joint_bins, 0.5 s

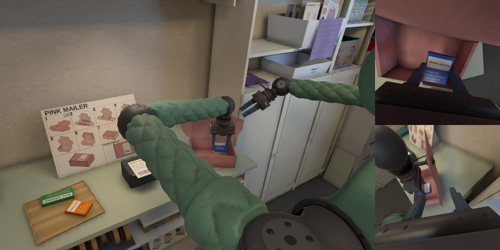R joints 89 61 -94 99 121 -44 -42, 854 -283 228, 30 71 -64, 91 -42 -4, 60. L joints 89 11 -101 81 91 -79 46, 819 -146 87, 0 0 -100, -41 -91 0, 58. Torso joints 644. Base. Camera -65 473 782, 78 -39 -49, -42 -91 4

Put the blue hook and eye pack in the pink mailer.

128 128 128 128 128 128 128 140 116 124 121 119 119 139 126 132 129 128 128 128
